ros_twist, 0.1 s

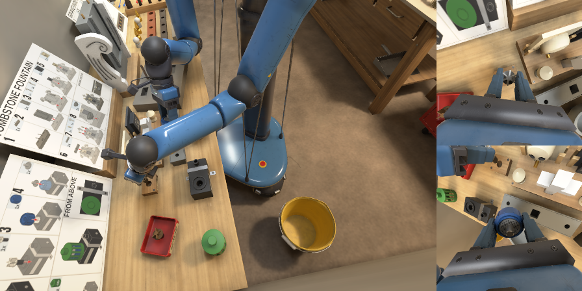R 411 -71 960, 37 16 -91, -27 -92 -27, 55. L 602 -72 903, 11 -47 -87, -98 -22 0, 28. Base. Camera 672 367 1518, -39 -37 -84, -52 84 -13

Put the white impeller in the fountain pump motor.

right_twist: {linear: {x: 0.000, y: 0.000, z: 0.000}, angular: {x: 0.00, y: 0.00, z: 0.00}}
right_gripper: {position: 0.045}
left_twist: {linear: {x: -0.040, y: 0.090, z: 0.174}, angular: {x: -0.08, y: -0.01, z: 0.26}}
left_gripper: {position: 0.000}
cmd_vel: {linear: {x: 0.000, y: 0.000}, angular: {z: 0.00}}
